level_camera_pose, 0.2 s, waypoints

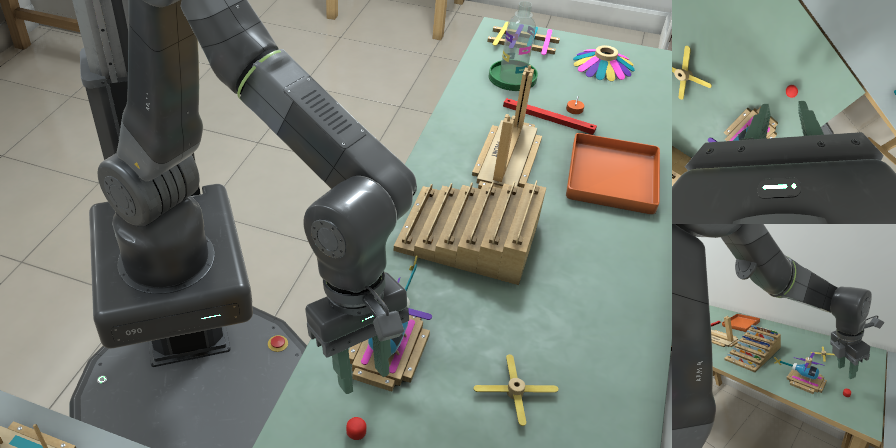R 31 780 573, 9 98 -15, -87 1 -49, 41. Camera 1685, 0 68 73, 100 0 0
R508695393509598485413501451041

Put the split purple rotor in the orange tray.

R511688402515596475414501450041
